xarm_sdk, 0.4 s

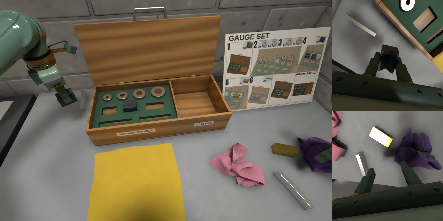R 346 -445 116, 1 0 -100, 51 -86 0, 62. L 534 337 147, -1 0 -100, -80 -61 1, 36. Base. Head 0 50. Camera 155 0 520, 64 0 -77, 0 -100 0
right.set_servo_cartesian([345.7, -445.4, 115.8, 179.8, -0.7, 31.0])
right.set_gripper_position(480)
left.set_servo_cartesian([534.3, 336.9, 146.7, 179.4, 0.2, -52.7])
left.set_gripper_position(275)
base.move(0.0, 0.0, 0.0)
head.move(-0.1, 50.0)

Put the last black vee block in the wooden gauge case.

right.set_servo_cartesian([345.4, -445.6, 115.9, 179.8, -0.8, 31.0])
left.set_servo_cartesian([533.2, 274.2, 146.3, 179.4, 0.2, -67.4])
left.set_gripper_position(197)
